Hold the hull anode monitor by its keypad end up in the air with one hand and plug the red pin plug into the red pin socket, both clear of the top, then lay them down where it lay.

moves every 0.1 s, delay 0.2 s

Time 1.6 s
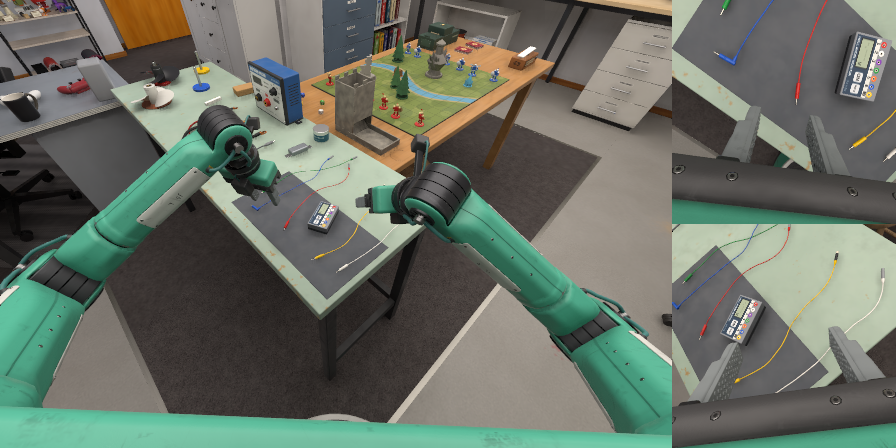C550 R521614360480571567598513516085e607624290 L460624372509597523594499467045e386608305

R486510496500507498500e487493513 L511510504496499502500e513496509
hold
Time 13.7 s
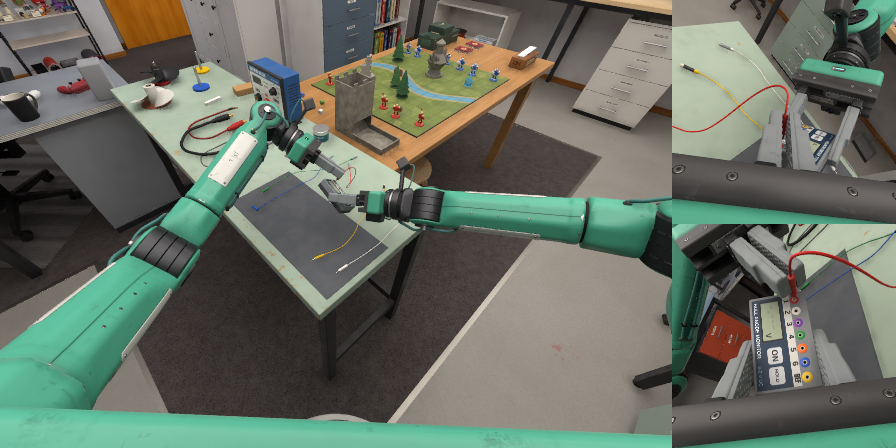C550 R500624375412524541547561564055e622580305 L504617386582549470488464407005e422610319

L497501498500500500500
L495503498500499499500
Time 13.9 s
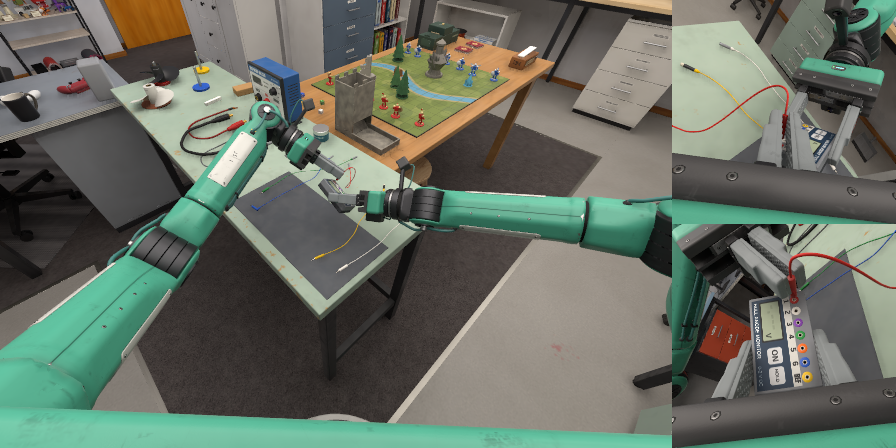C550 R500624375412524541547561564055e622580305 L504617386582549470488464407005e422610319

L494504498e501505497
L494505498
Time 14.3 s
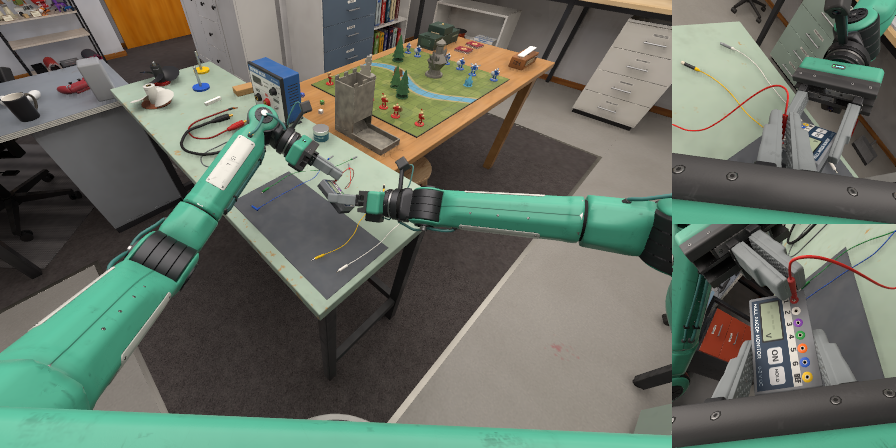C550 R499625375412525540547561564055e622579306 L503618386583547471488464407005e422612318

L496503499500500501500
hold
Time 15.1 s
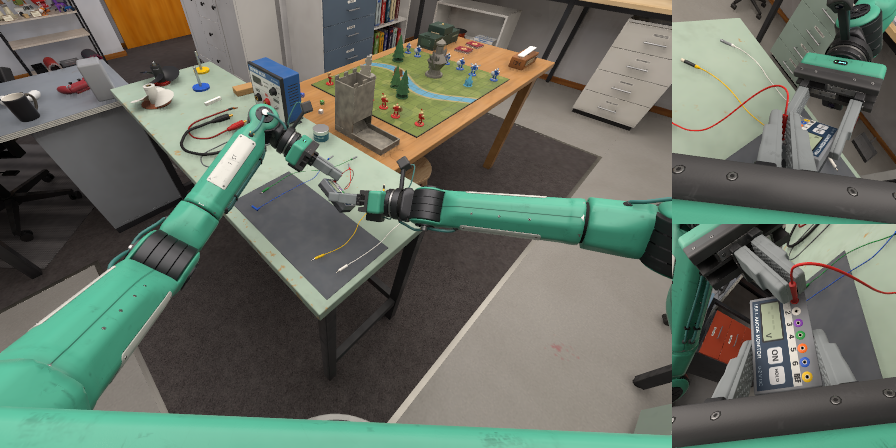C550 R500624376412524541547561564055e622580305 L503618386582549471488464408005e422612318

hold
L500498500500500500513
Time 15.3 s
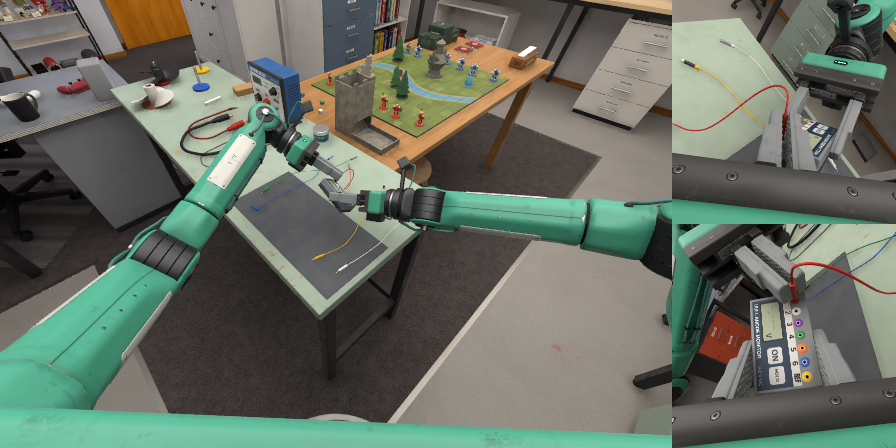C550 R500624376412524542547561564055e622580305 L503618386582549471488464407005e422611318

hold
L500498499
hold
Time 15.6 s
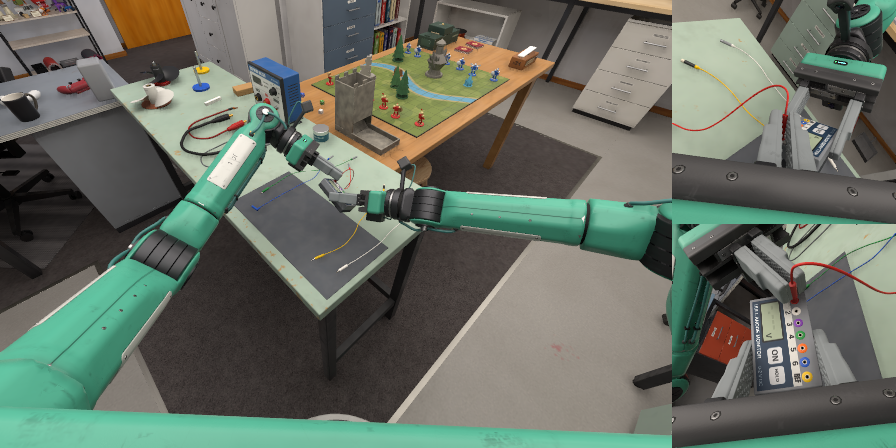C550 R500624376412524542547561564055e623581305 L503618386582549471488464407006e422611318

hold
hold
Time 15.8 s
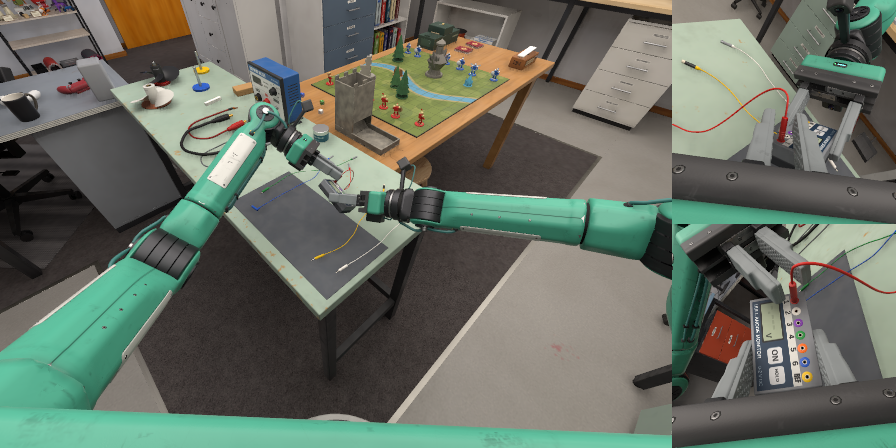C550 R500624375412524541547561564055e622580305 L503617386582549471488464407018e422611318

L491493502
L481486506
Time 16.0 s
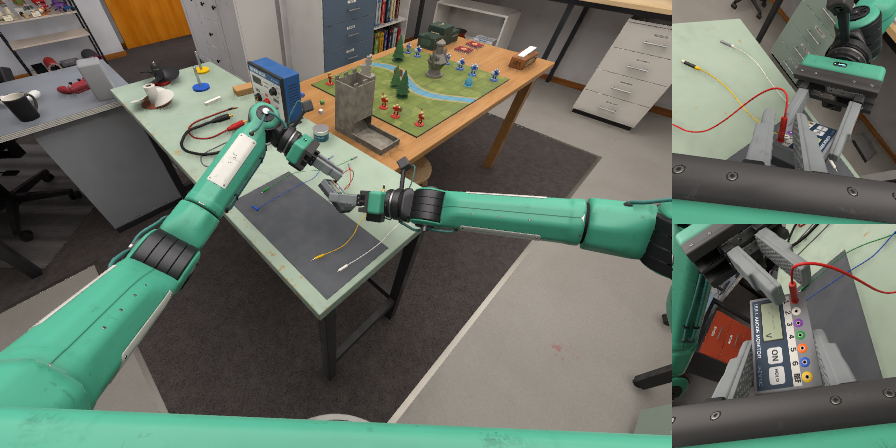C550 R500624375412524541547561564055e622580305 L503617386582549471488464407018e422611318

L474480508
R498499499500501499500 L473476508
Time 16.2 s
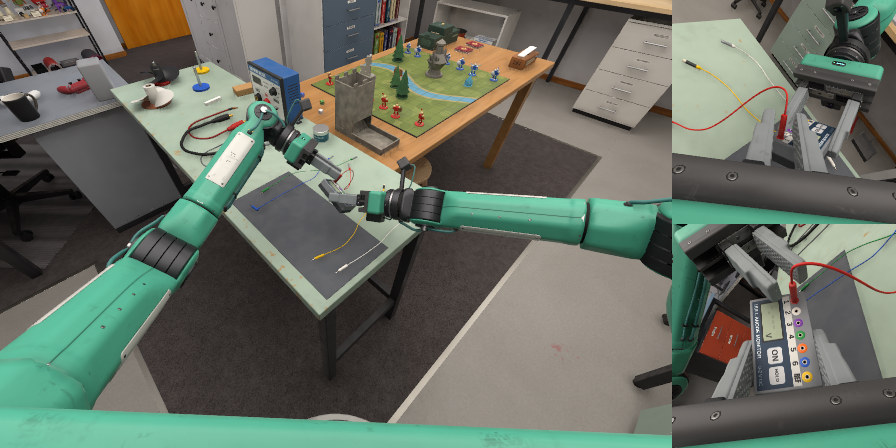C550 R500624375412524541547561564055e622580305 L501616387582549471489464407018e422611318

R496503501499508494500 L471470510
R493508502497514489500 L471467509
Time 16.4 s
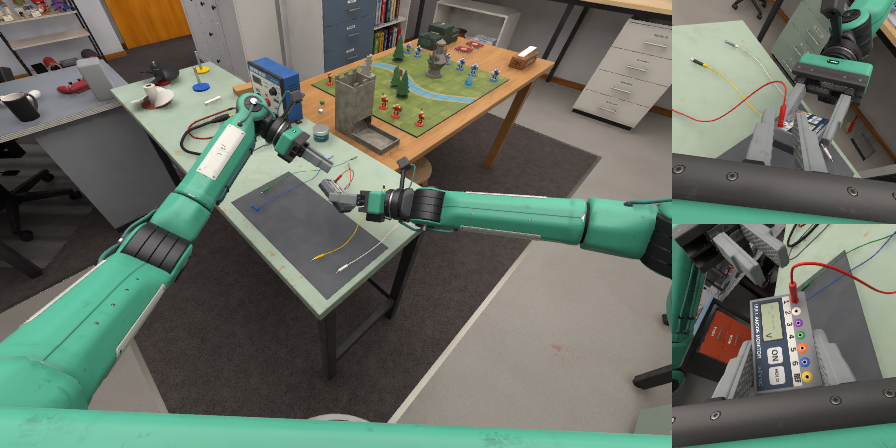C550 R500624375412524541547561564055e622580305 L496612389582549471489464407018e419608319

R492511501496518487500e487554489 L480477505
R493511502496520486500
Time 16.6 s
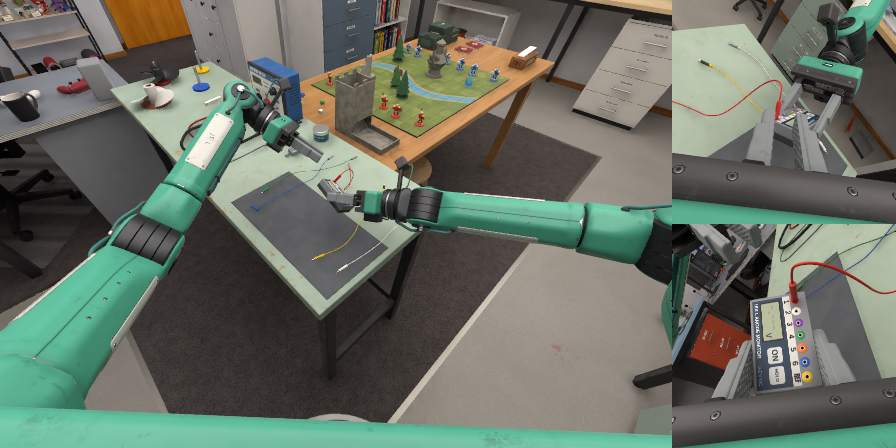C550 R499625376417529547555559560055e622583304 L490606391582549471489464407018e417604321

R495511503496520486500 L500498499
R495510503496520486500
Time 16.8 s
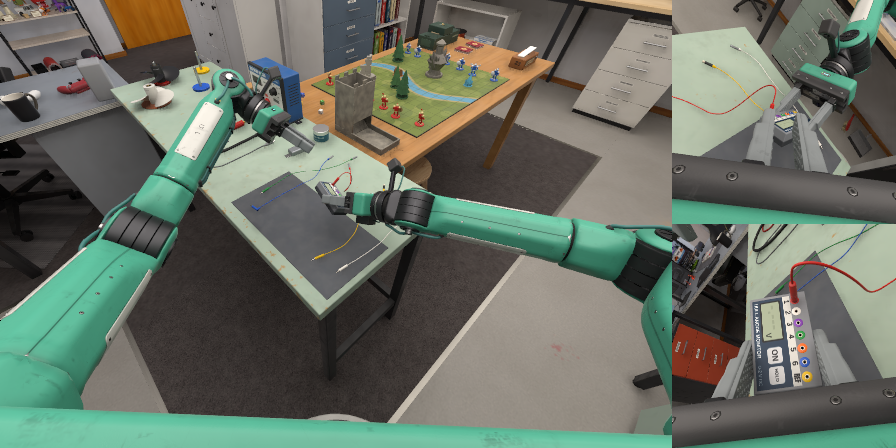C550 R497628377427539556567555550055e620593302 L486602392582549471489464407018e415601322

R494510502497520486500e466515513
R494509502497520486500e464503519
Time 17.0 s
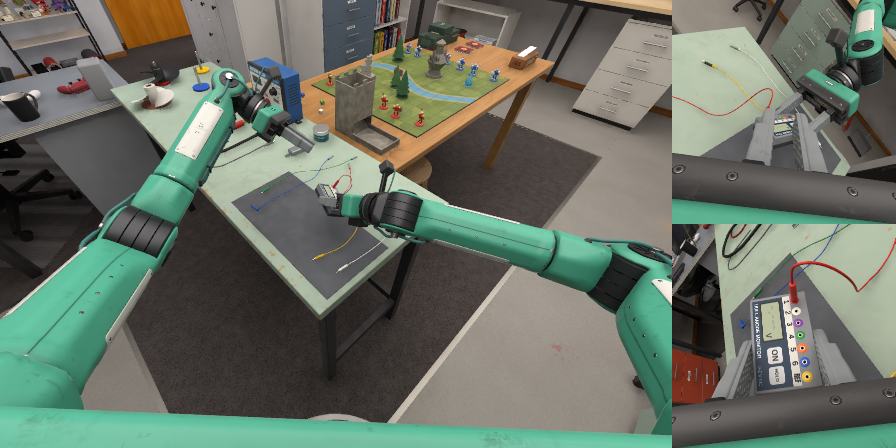C550 R496630378440547564579549538055e615601302 L486601393582549471488464407018e415601322

R495508502496520486500e462497522
R495509501496520486500e458498521
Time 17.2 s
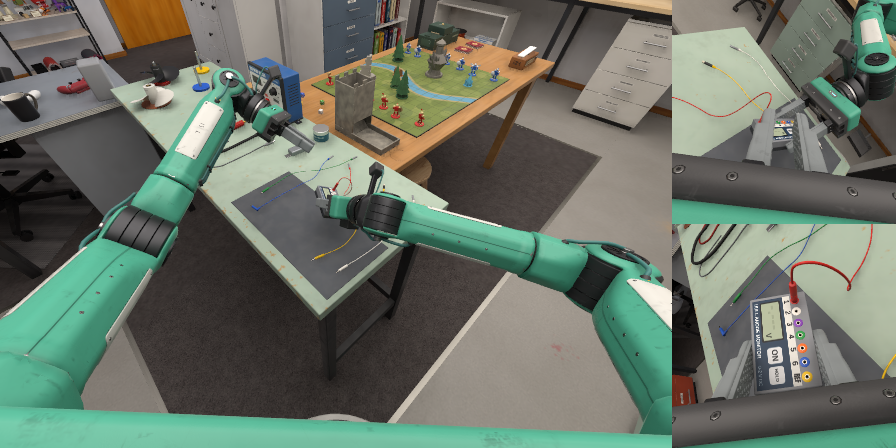C550 R495632378454554571588541525055e609605304 L486602393582549471488464407018e415600322

R495509500496520486500
R495508500496520486500e454492520
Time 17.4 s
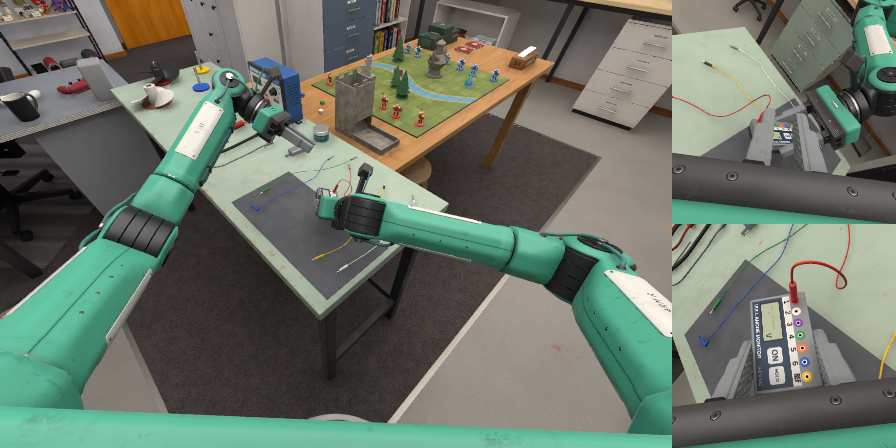C550 R494634379470560574594533511055e601604308 L486602393582549471489464407018e415600322

R496508499496519486500e454479523
R496507500496519486500e453471523
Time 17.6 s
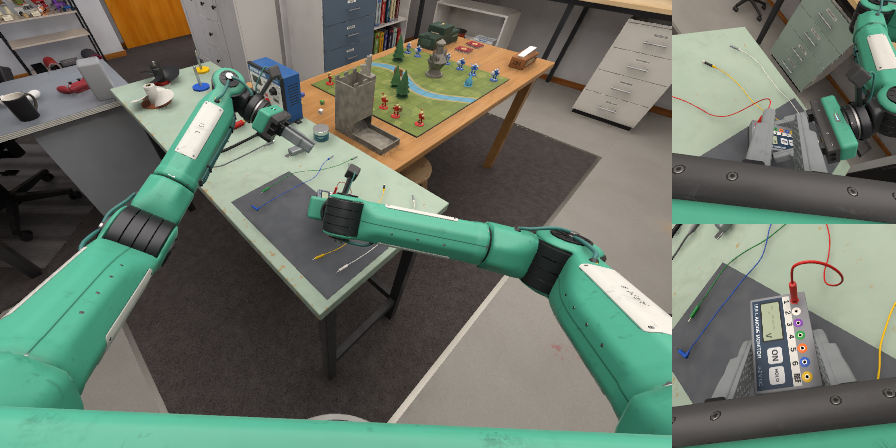C550 R494636379483564575596527500055e593605312 L486602392582549471488464407018e415600322

R497509499497517487500e456474518
R497510498497514490500e462481512
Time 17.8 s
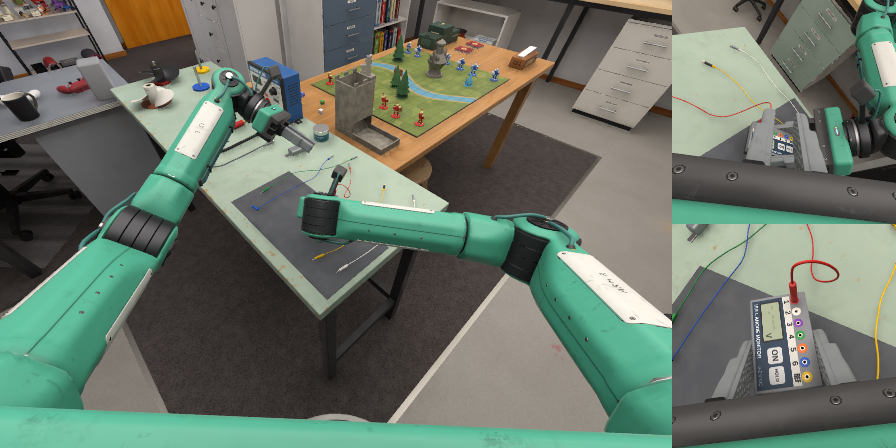C550 R493638379504567574597514482055e584601317 L486601392582549471488464407018e415601322

R499513498498510493500e472486508
R500513499499506496500e480487506
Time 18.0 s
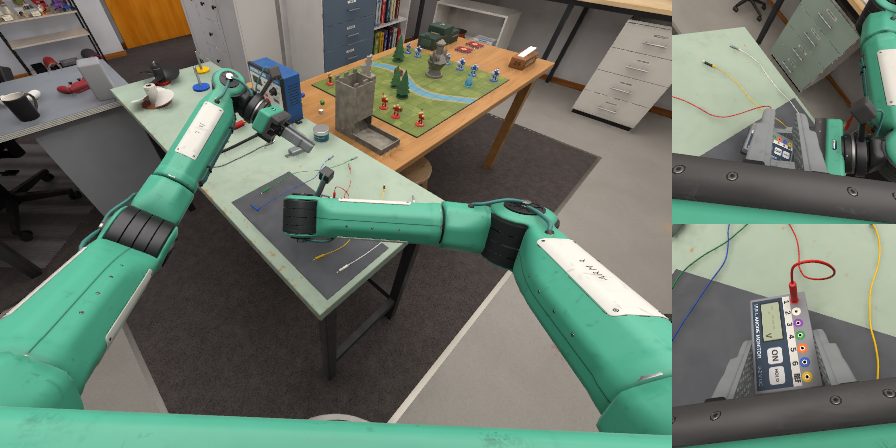C550 R492641379518568571595505471055e575595321 L486602392582549471488464407018e416600322

R501513499500503498500e488492503
R500510499e493496501
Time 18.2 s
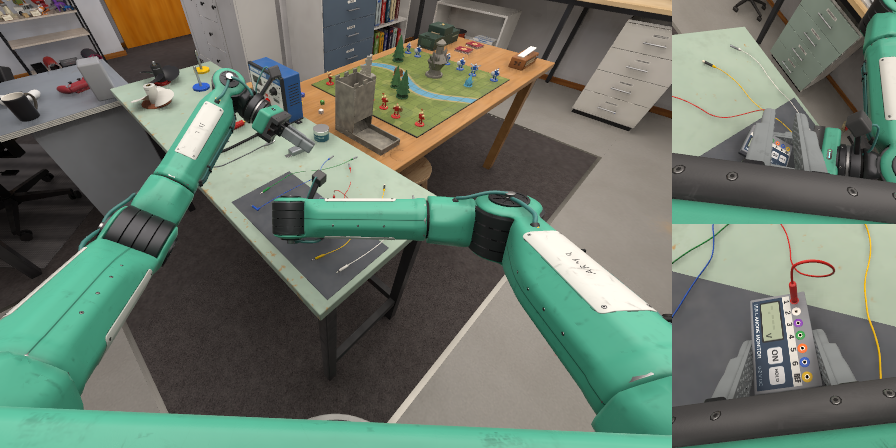C550 R491644379526568569593501464055e569592322 L486602392582549471488464407018e416600322

R501506499e498500500
R501501499e499501500
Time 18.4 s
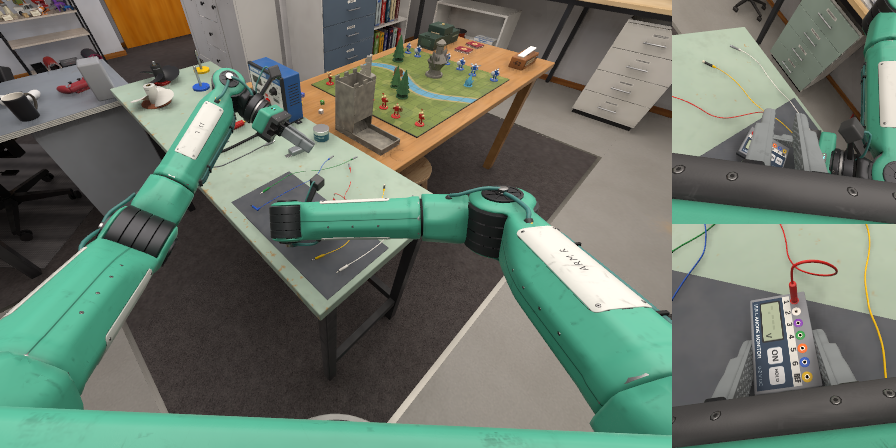C550 R491646379527568568593500463055e566590323 L486602392582549471488464407018e416600322

hold
hold
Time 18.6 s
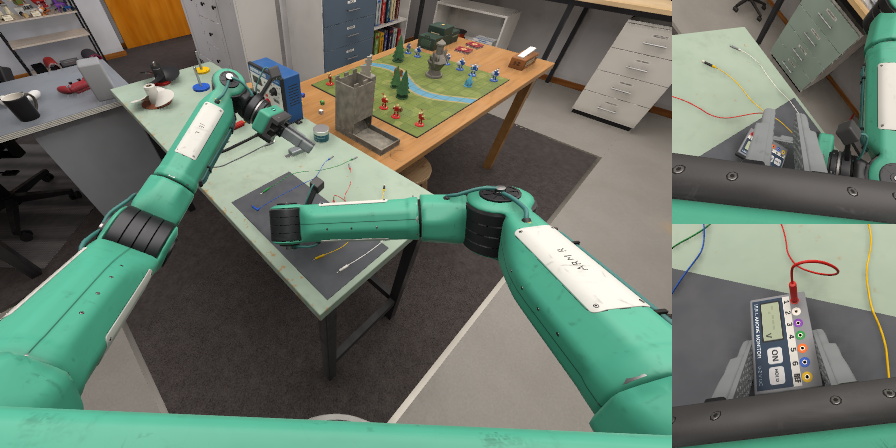C550 R491648379528567569593500463055e565590323 L486602392582549471488464407018e416601322

hold
hold
L502499499
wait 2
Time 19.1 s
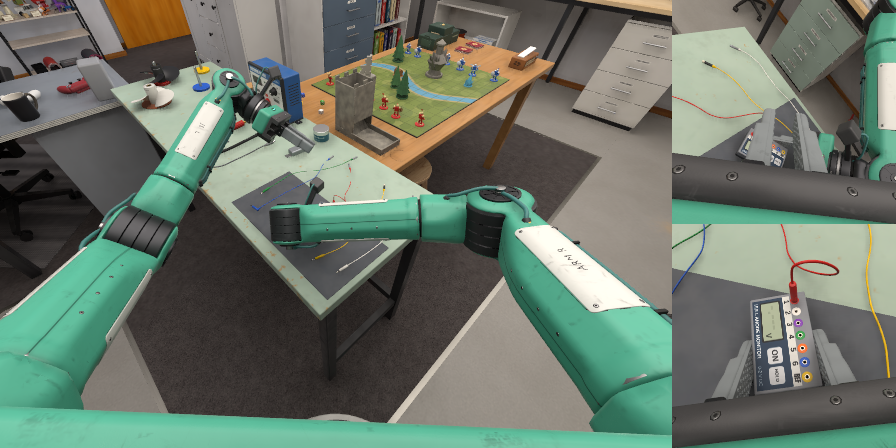C550 R491647379528567569593500463055e565590324 L486602393582549471488464407018e416601322

hold
R501500499499500500521 L501499498
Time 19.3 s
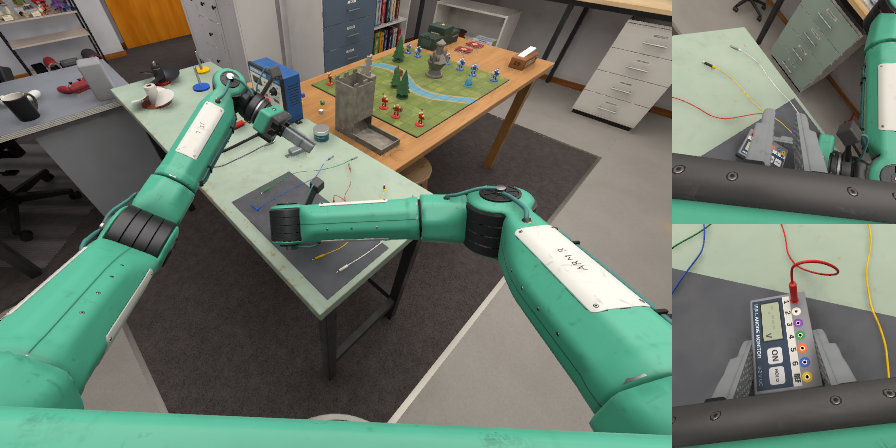C550 R491647379528567569593500463055e565590324 L487602393582549471488464407018e416600322

hold
hold
hold
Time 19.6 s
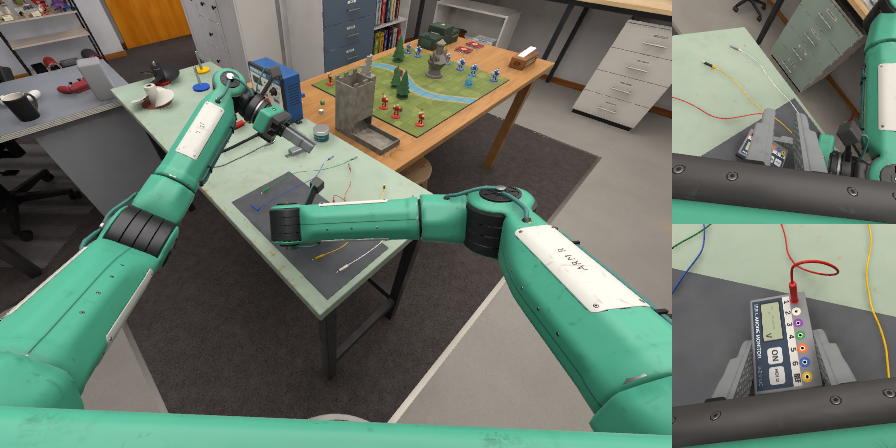C550 R491647379528567569593500463055e565590324 L487602393582549471488464407018e416601322

hold
hold
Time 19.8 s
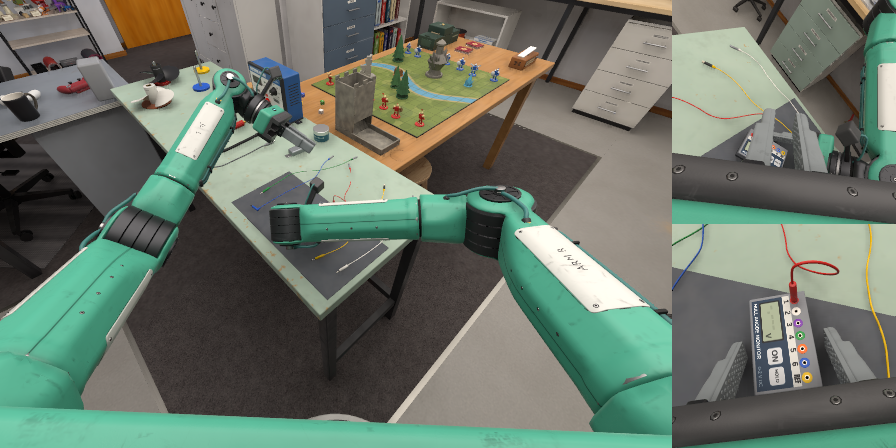C550 R491648379528568568593499463076e565590323 L487602392582549471488464407018e416601322

L501499499
hold
R502499499
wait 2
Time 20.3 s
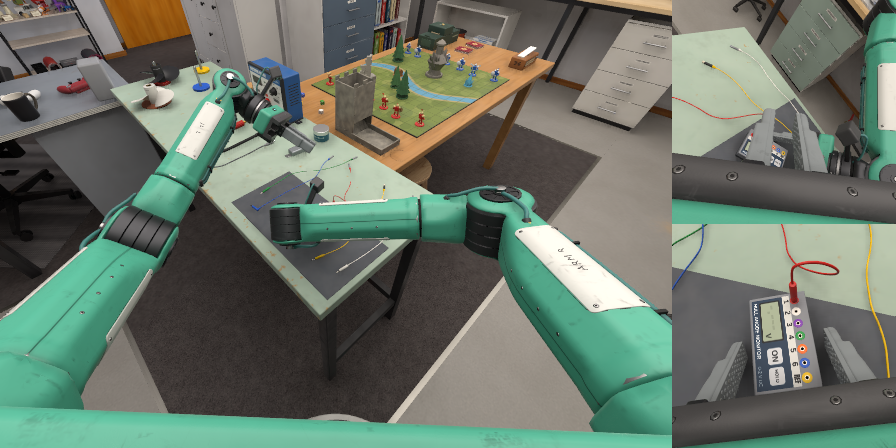C550 R491648379528568568593499463076e565590323 L487602392582549471488464407018e416601322

hold
R499488494e499487504
R497477489e497472508
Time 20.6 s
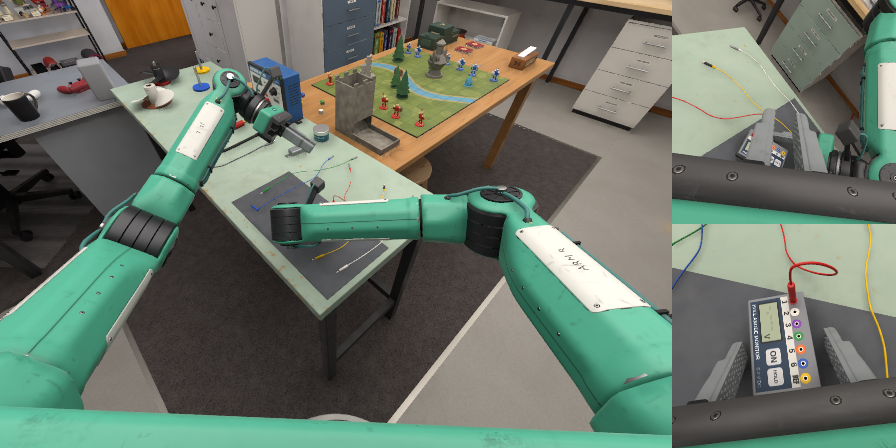C550 R492648379528568568593499463076e566590323 L487602392582549471488464407018e416601322

R495468485e496463509
R495466483e496466507
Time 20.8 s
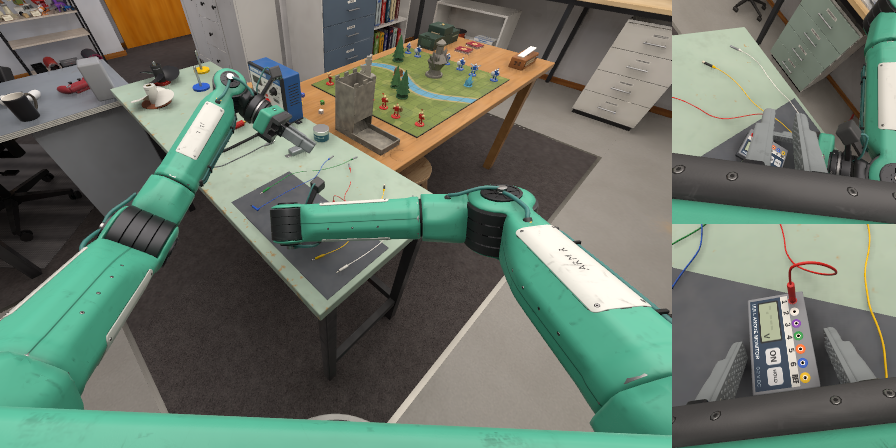C550 R491647378528568568593499463076e565588324 L487602392582549471488464407018e416601322

R493461481e496471505
R493461481e494467504
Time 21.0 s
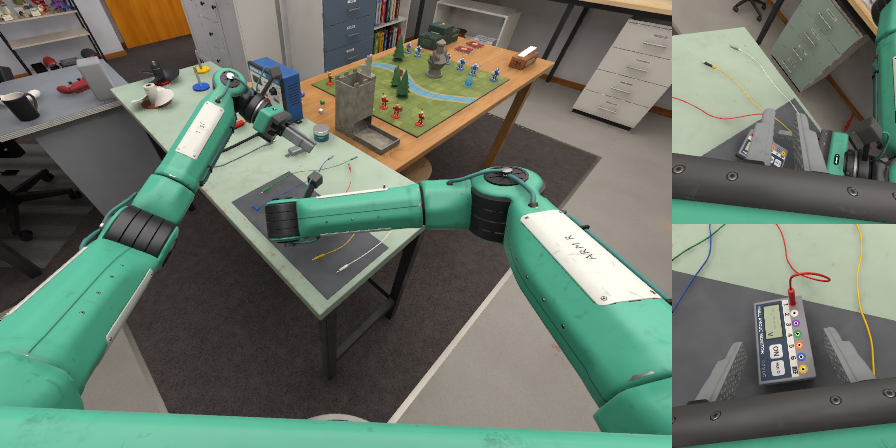C550 R490640376527568568593500463076e565581326 L487602392582549471488464407018e416600322

R496474488e494472503 Le504499501
hold
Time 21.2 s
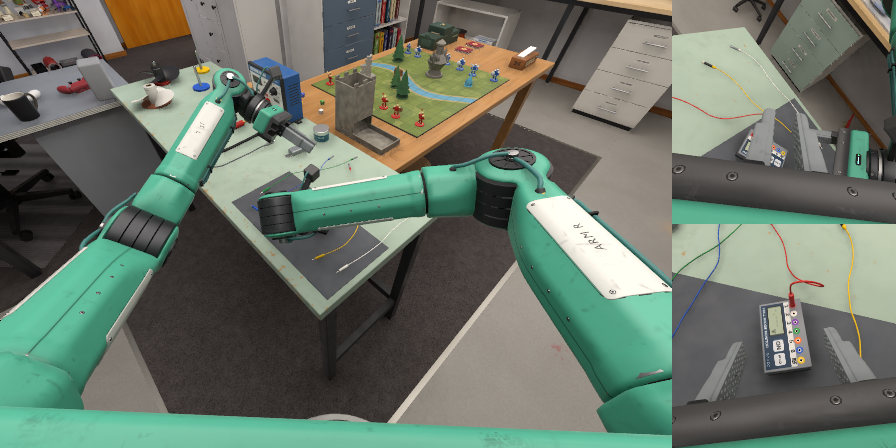C550 R489633372527568568593500463076e564574327 L487602392582549471488464407018e416601322

R501500499
hold
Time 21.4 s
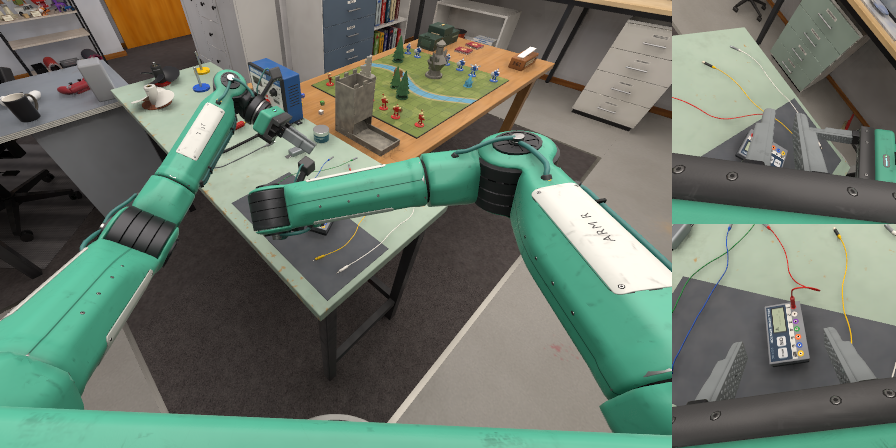C550 R487627369527567569593500463076e563568328 L487602393582549471488464407018e416601322

hold
R501499498
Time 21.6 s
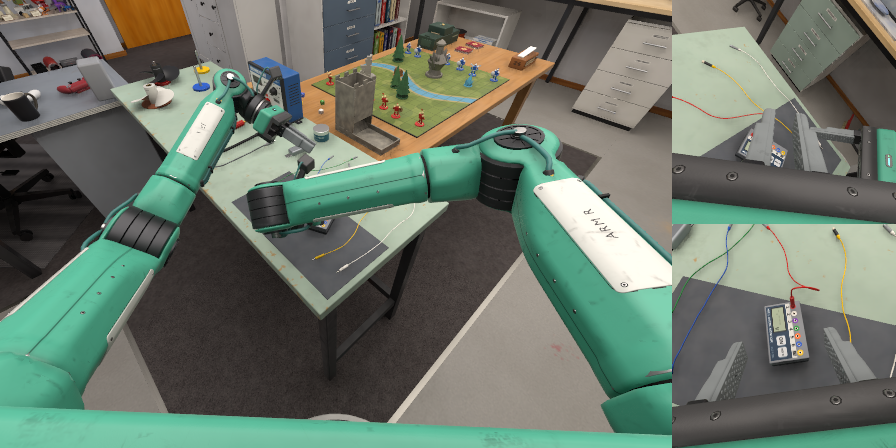C550 R488626369527568568593500463076e563567328 L487602392582549471488464407018e416601322

hold
hold
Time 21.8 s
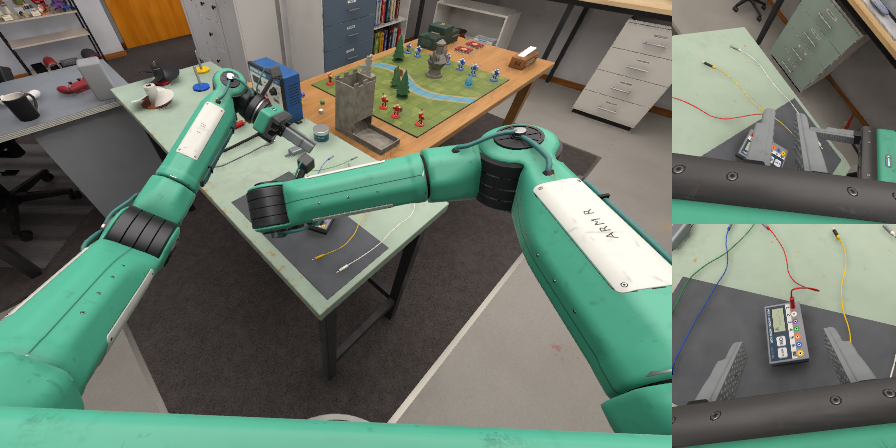C550 R488626369527568568593500463076e563567328 L487602392582549471488464407018e416601322

hold
hold
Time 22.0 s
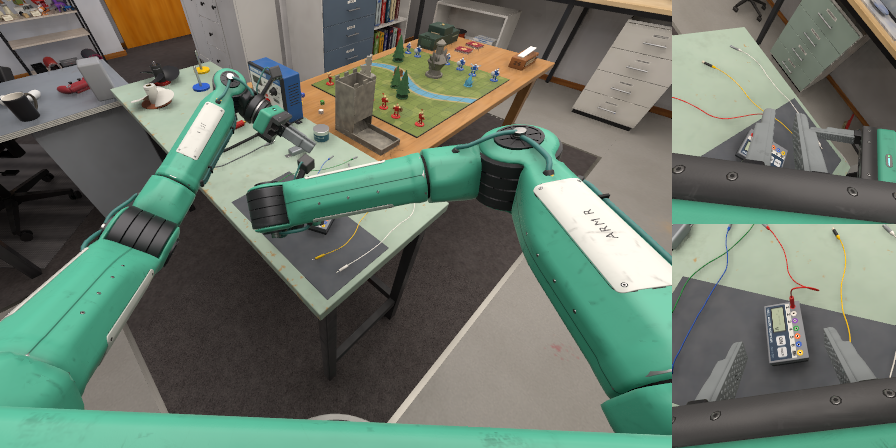C550 R488626369527568568593500463076e563567328 L487602392582549471488464407018e416601322

hold
hold
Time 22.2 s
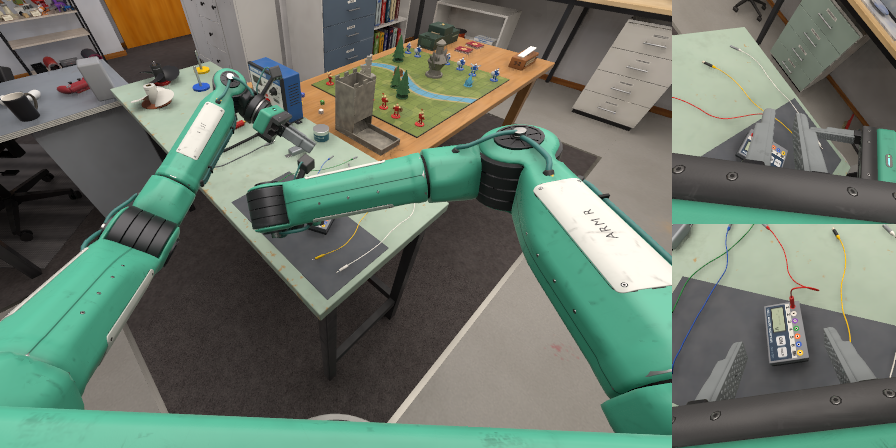C550 R488626369527568568593500463076e563567328 L487602392582549471488464407018e416601322

hold
hold
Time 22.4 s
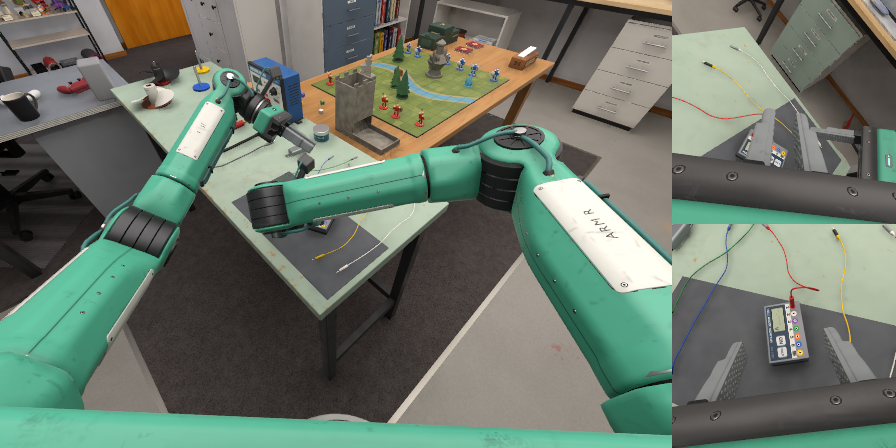C550 R488626369527568568593500463076e563567328 L487602392582549471488464407018e416601322

hold
hold
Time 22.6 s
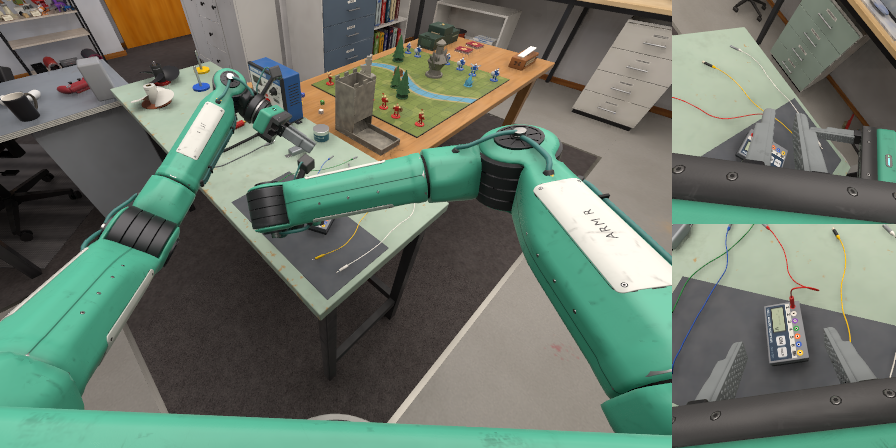C550 R488626369527568568593500463076e563567328 L487602392582549471488464407018e416601322

done
